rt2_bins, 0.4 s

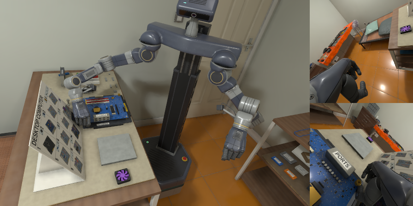R 474 -364 34, 0 0 -100, 50 87 0, 10, tips 17 29 107, 18 64 108, 7 44 75, -10 41 66, -22 40 59. L 433 349 182, 0 0 -100, -100 1 0, 10, tips 18 -29 107, 17 -64 108, 6 -44 74, -10 -40 66, -22 -39 59. Base. Camera 1072 225 797, -77 -27 -58, -42 90 14

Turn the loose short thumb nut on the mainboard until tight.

0 117 124 131 128 128 151 231 128 128 128 128 128 128 128 128 128 128 128 128 128 128 128 127 128 128 128 128 128 229 128 128 128 128 128 128 128 128 128 128 128 128 128 128 128 128 128 128
